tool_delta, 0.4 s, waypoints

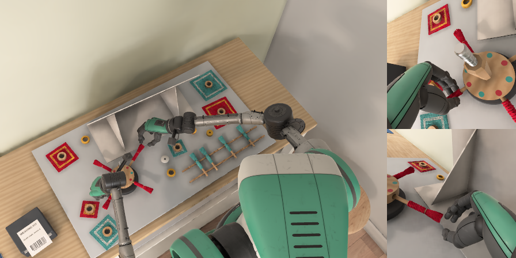R -75 1412 700, -33 92 -20, -88 -22 43, 18, tips 15 28 124, 24 61 126, 6 62 125, -10 40 66, -22 39 60. L -187 1404 478, 26 96 -13, 87 -30 -40, 8, tips 15 -34 125, 24 -57 125, 7 -57 126, -10 -43 56, -22 -42 51. Base. Camera 2261, 7 88 47, 100 -8 0

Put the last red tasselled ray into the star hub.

R501501500500500500486t500506500i500490500m500492500r500500499l500500500 L500500500500500500492t506480493i497510496m499509496r500500500l501501501 B500500500
